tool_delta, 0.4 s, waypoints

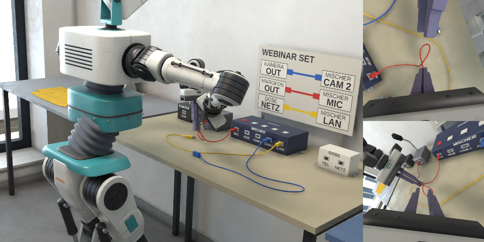R 110 521 1813, -10 56 82, 58 71 -41, 27. L 85 573 1923, 5 99 -12, -91 0 -42, 3. Base. Camera 641, 1 27 96, 100 -4 0

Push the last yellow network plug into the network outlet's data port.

R500500500 L516480529501500500497
